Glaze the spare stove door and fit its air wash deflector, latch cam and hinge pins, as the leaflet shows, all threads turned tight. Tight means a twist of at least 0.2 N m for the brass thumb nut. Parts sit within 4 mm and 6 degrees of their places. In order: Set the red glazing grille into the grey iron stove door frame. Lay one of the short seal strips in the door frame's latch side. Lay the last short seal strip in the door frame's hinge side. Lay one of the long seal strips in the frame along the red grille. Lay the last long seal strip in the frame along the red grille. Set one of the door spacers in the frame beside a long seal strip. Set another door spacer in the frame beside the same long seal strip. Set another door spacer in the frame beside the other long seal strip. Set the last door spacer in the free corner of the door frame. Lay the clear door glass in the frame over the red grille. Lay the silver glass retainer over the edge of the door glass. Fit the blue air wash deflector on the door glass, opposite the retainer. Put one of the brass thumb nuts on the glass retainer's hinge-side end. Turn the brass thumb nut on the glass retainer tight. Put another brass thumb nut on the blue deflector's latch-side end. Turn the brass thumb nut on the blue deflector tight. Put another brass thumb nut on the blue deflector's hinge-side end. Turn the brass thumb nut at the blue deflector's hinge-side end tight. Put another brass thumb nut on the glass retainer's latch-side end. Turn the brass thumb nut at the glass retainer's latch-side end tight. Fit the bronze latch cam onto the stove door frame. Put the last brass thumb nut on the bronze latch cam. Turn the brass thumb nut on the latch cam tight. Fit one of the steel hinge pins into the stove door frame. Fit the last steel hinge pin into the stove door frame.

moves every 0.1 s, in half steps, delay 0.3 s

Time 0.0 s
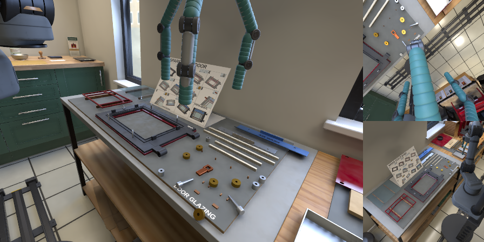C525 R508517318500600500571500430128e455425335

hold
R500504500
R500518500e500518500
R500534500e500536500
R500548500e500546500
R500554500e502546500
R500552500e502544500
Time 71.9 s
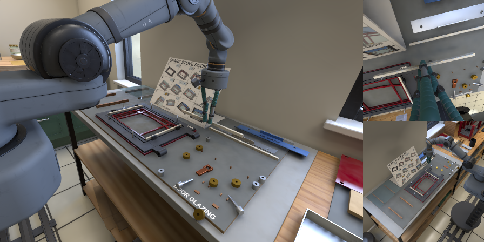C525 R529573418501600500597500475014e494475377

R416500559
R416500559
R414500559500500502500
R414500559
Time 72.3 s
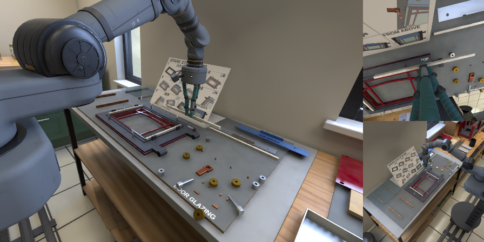C525 R510573431501600500597499475014e482476385

R416502559
R420504559
R436516545
R461530528
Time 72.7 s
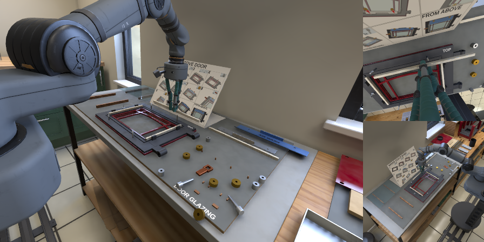C525 R492573443500600500597500475014e471480393

R483530514
R495524507
R498514500
R500508500
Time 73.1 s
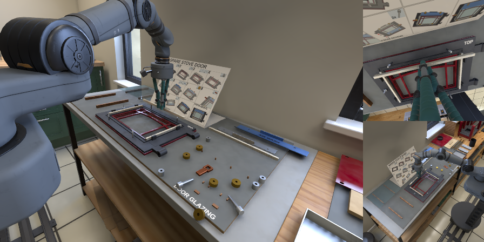C525 R480578452500600499597500475014e465487398

hold
R502502500
hold
hold
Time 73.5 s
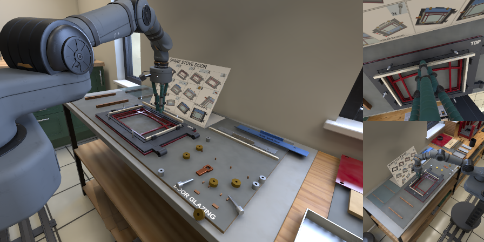C525 R479581452500600500597500475014e465488399

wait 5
R498504500
R498508502498500502500
R498510502
R500512502
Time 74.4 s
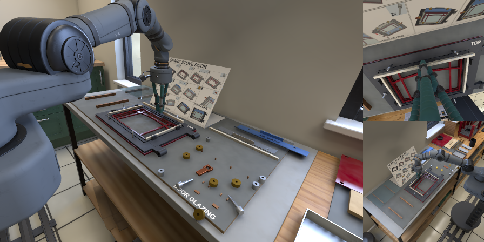C525 R479581452500600500597500475014e465488399

R500512500
R500510500
R500510500
R500510500
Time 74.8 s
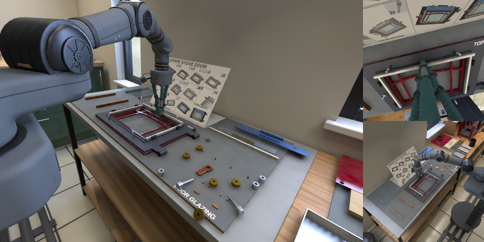C525 R479583452499600499597501475014e465491399

R500506500
R500500500
hold
hold
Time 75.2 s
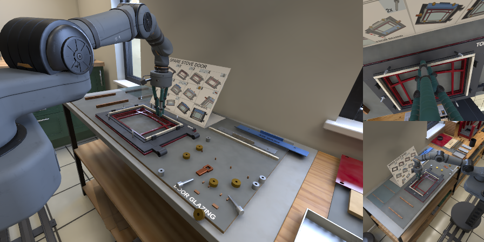C525 R479585452499600499597501475014e465491400

hold
hold
hold
R500500500500500500514
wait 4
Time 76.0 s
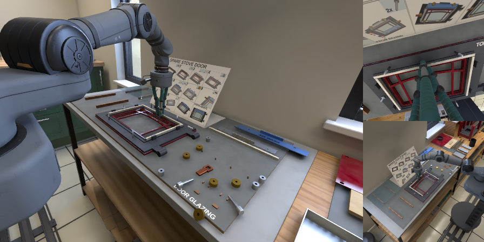C525 R479585452499600499597501475018e465491400

hold
R502480500
R508460495
R530448483
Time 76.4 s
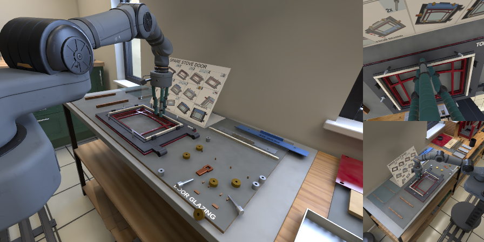C525 R479585452499600499597501475028e465491400

R555450468500500500503
R580464456
R593486446500500498500
R597498444
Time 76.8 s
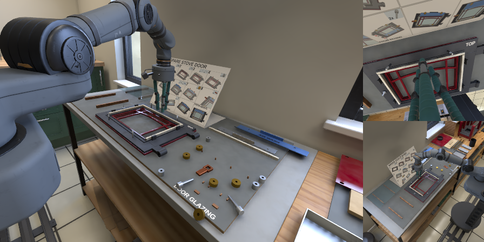C525 R485575449499600500597501475028e469484396

R597500446
R597500446502500500500
R597500446502500498500
R599500444502500496500
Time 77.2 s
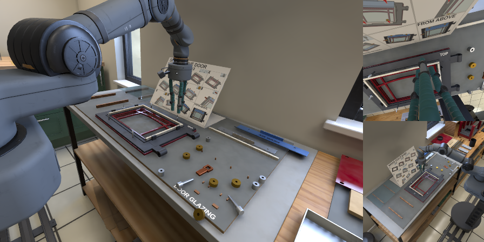C525 R506573438500600500597500476031e481480388

R597500446504500496500
R597500446
R599500446502500498500
R599500444502500498500
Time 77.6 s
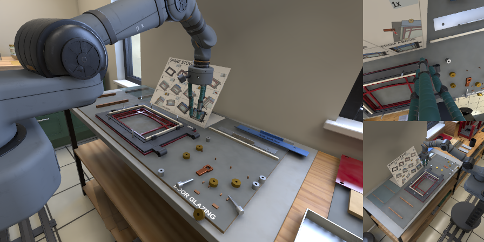C525 R527573426502600502597499476031e493479380

R597500446504500496500
R597500446
R593504448504500496500
R578520456
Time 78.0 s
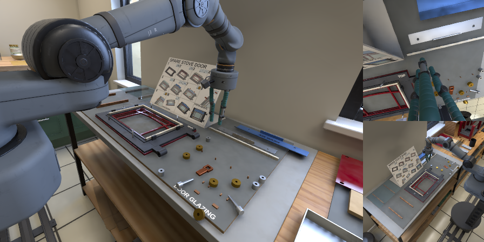C525 R548573415503600504597498476031e506483371

R553534470
R527534487
R510528499
R502518502
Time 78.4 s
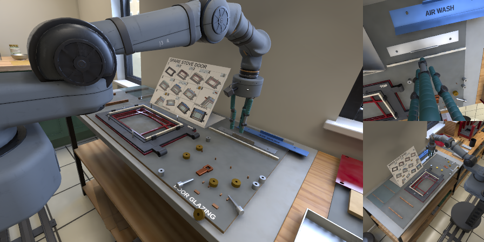C525 R564577405505600505597497476031e516493365

R500510500
R500504500
hold
hold
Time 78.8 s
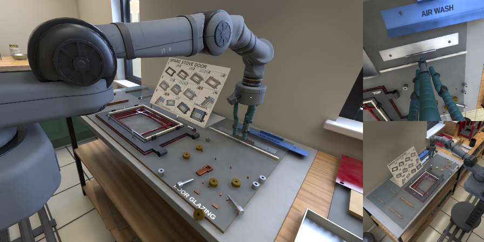C525 R565582405505600505597496476031e517496365

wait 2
R500514500
R498530498
R500536500
R502532502
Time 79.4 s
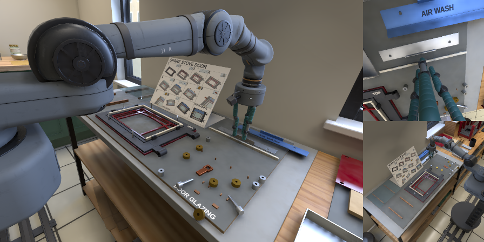C525 R566582405505600506597496476031e517497365

R502518502
hold
R500500500
R500500500500500500469
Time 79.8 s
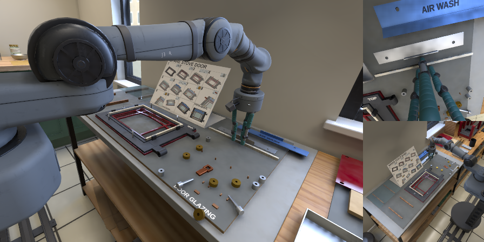C525 R565589405505600505597496476031e517501365

R500500500
hold
hold
hold
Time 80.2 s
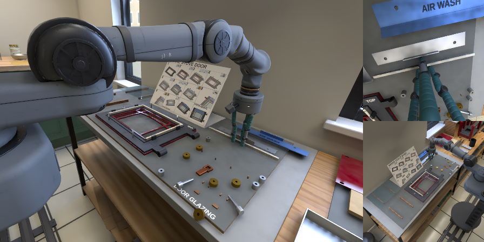C525 R566589405505600505597496476029e517501365

hold
hold
hold
hold
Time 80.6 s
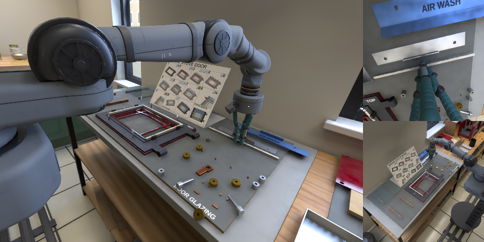C525 R566589405505600505597496476015e517501365

hold
hold
hold
hold
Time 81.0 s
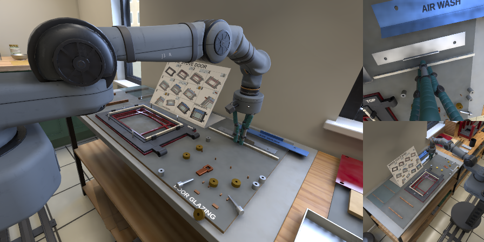C525 R566589405505600505597496476014e517501365

R502500500
hold
R500500498
hold
R500496500
R500482500
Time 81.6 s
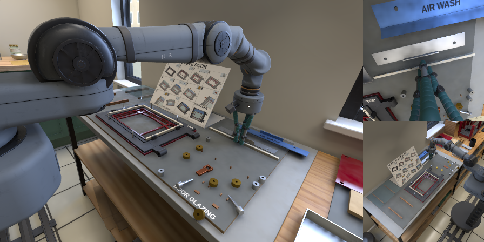C525 R566589405505600505597496476014e517501365

R498464500
R486442501500500502500
R468432503498500502500
R438444506
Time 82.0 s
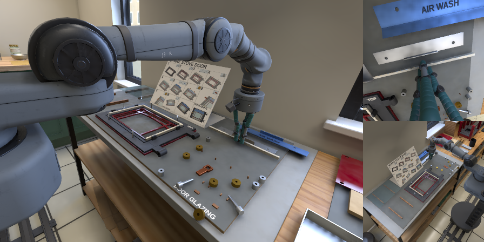C525 R566587405505600506597496476014e517500365

R410466509496500502500
R397484511
R393494511496500504500
R394500509
